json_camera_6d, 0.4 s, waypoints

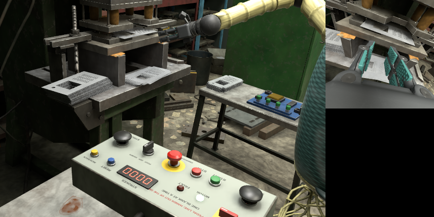R 12 -335 1500, -81 7 58, 53 -34 78, 37. Base. Camera 1371, 6 -90 -42
{"arm": {"position": [0.012, -0.335, 1.500], "rotation": [-0.247, -0.939, -0.238, 0.527, -0.336, 0.781], "gripper": 0.037}, "base": [0.000, 0.000, 0.000]}

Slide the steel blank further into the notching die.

{"arm": {"position": [-0.036, -0.376, 1.594], "rotation": [-0.222, -0.948, -0.227, 0.580, -0.315, 0.751], "gripper": 0.037}, "base": [0.000, 0.000, 0.000]}
